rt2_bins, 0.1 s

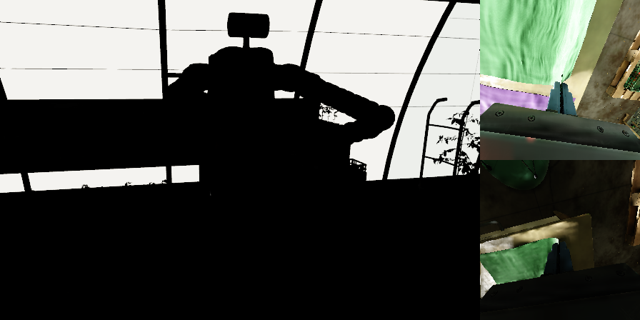R 535 131 862, 0 14 -99, 0 99 14, 2. L 763 132 861, 0 14 -99, 0 99 14, 2. Base. Camera 1862 -433 1282, -95 22 -23, 22 98 1

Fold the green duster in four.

0 129 116 131 139 128 128 249 129 117 131 137 128 128 255 128 128 128
